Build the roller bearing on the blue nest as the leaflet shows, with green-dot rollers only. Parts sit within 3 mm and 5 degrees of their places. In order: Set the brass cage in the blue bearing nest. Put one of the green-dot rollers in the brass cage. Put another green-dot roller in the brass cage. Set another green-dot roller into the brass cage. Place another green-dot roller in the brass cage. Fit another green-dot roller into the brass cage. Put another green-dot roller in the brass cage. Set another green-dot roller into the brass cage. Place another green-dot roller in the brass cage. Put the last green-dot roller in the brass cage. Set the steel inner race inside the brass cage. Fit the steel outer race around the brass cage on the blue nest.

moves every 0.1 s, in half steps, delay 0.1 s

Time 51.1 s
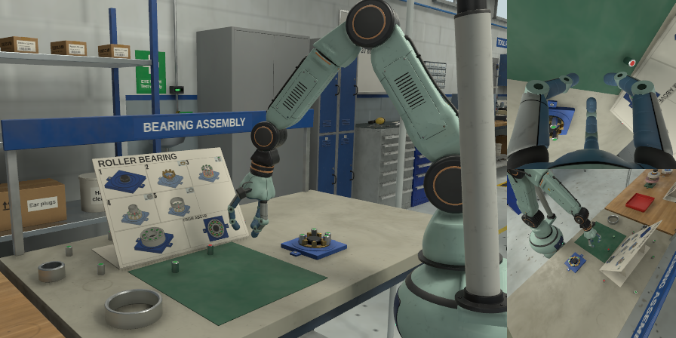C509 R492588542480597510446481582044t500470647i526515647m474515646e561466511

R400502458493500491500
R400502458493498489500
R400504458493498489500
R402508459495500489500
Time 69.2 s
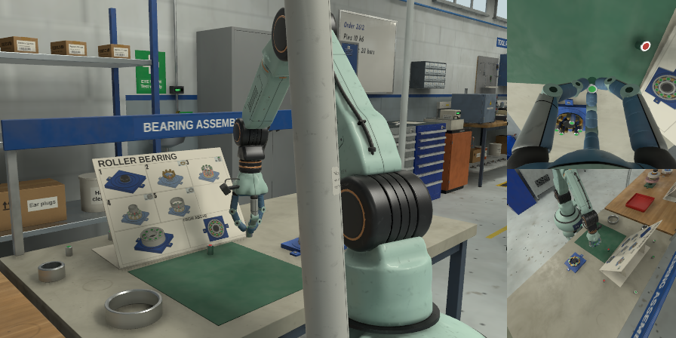C509 R498589548499600500468500595012t500487647i513508647m488507646e523473483

R598500529500482498500
R600500530500484498500
R598500531502484500500
R596502529502486500500t499509496i487493493m511495495
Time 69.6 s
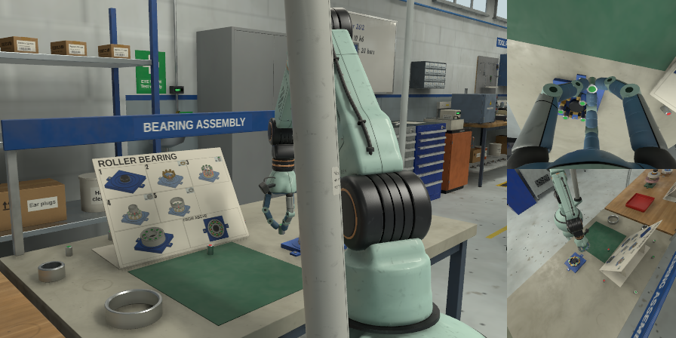C509 R523589556500600500455500589012t500487647i513508647m488508646e534473487

R587508524500488498500t499510495i486492492m512494494
R573514520500488498500i485491491m513494493
R542520513500490498500
R515524504500492498500t499507496i489493494m509496495
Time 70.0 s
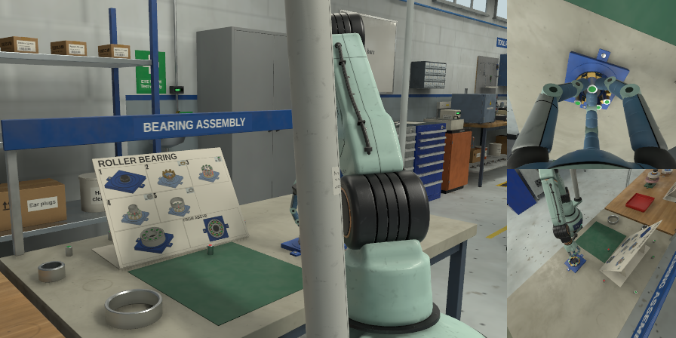C509 R538591560500600500448500585012t500487647i513508647m488508646e539475491

R500518500t499507496
R498506500502498500500t499507496
Rt499507497i489494494
hold
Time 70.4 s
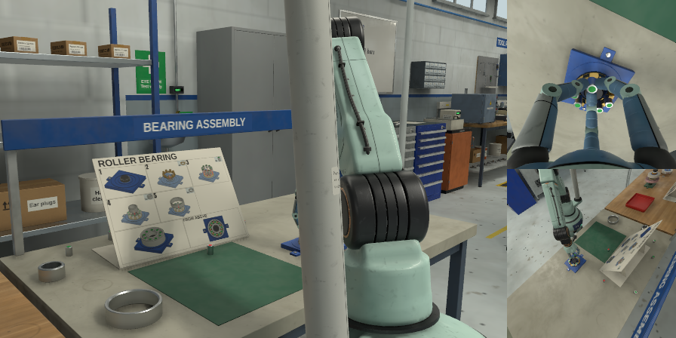C509 R538594560500600500445500583013t500486646i513508647m487508646e540476493

hold
R496504500
R494508503
R496514502
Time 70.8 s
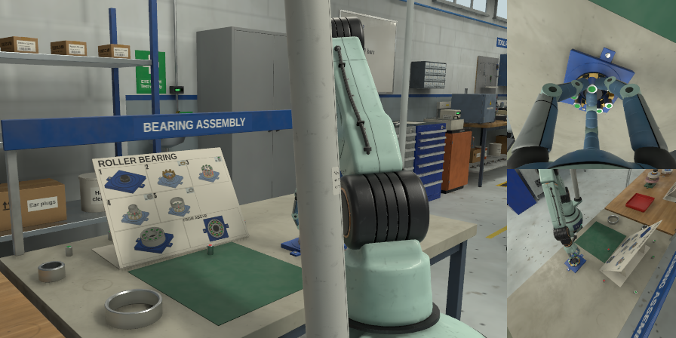C509 R538595560500600500445500583013t500486646i513508647m487508646e539477493

R498520500
R500520500
R500516500
hold
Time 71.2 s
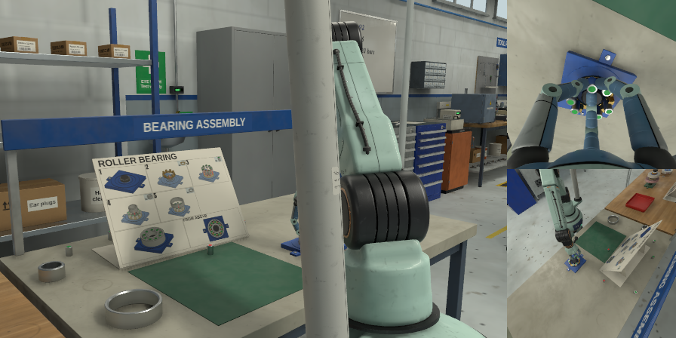C509 R538599561500600500445500583013t500486646i513508647m487508646e539478495

hold
hold
R500502500t500504498i494497497m505498498
Rt500499500i499500500m501500500
Rt500498500i502501500m498501500
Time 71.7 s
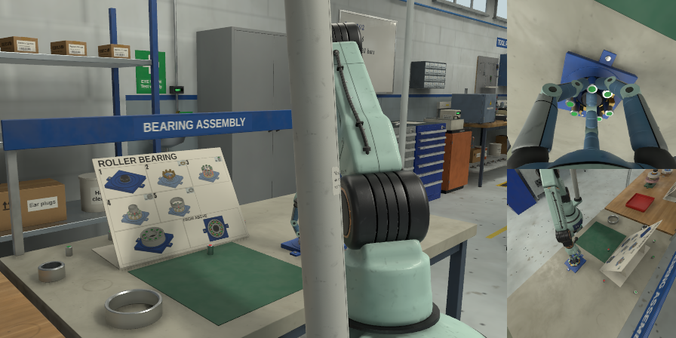C509 R537600560500600500445500583014t500486646i513508647m487508646e539479495

Rt500496500i504502500m496502500
Rt500489500i509505500m491505500
Rt500486500i512507499m487508500
Ri510505499m491505500
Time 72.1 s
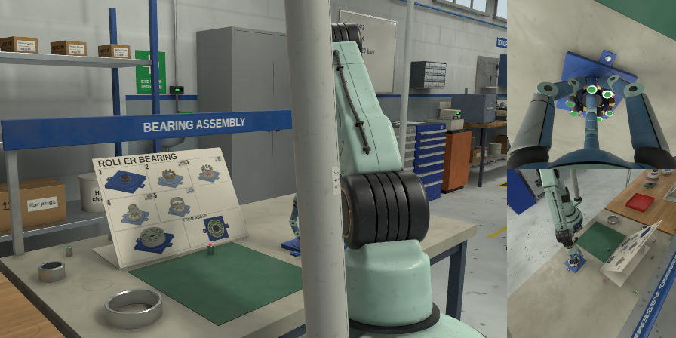C509 R537600560500600500445500583027t500478647i519511647m481511646e539479495

Ri505503500
Rt500501500i500499500m500499500
R500494500t500502500i499499500m501499500
R500482500
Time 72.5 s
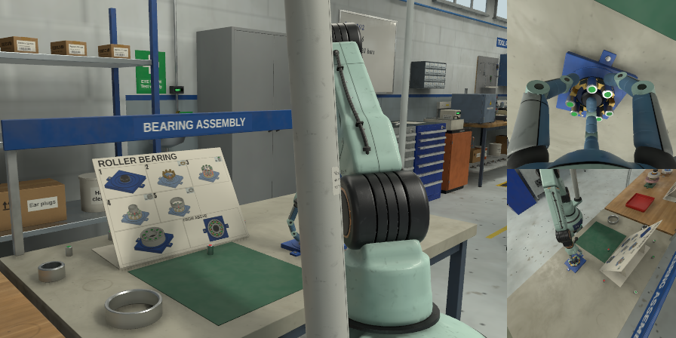C509 R537599560500600500445500583042t500471647i525515647m475514646e539479495

R492470497500502500500
R477460493502504502500
R454458487504508503500
R429458480507512505500
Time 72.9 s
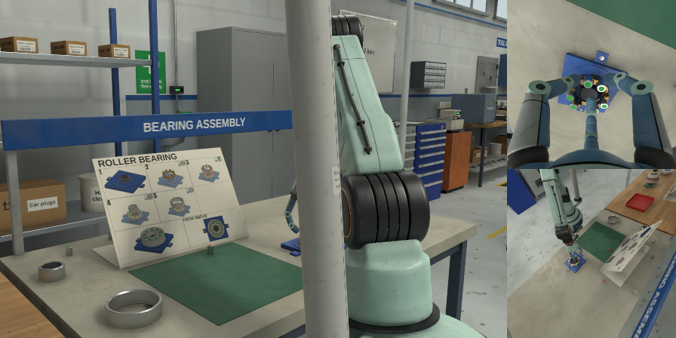C509 R532591559499600502448498585040t500472647i525514646m476514646e537474490

R412464474509512505500
R402468473509514507500
R400476474509514507500
R400482474507514507500
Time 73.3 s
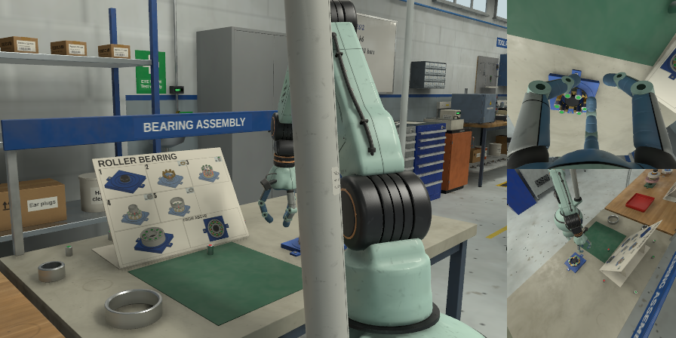C509 R514585554496600508456491589040t500472647i525514646m476514646e532470482

R398486472507514507500
R400488472509512509500
R400490472509512509500
R400494470507512509500
